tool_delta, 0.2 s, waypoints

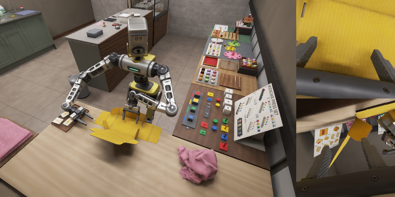R -440 872 675, 86 24 -45, 47 0 89, 56. L -135 888 693, -17 86 -49, -94 0 34, 100. Base. Camera 1780, 0 69 72, 100 0 0

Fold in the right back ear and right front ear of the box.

R500500500 L490501521500500500500 B500500500
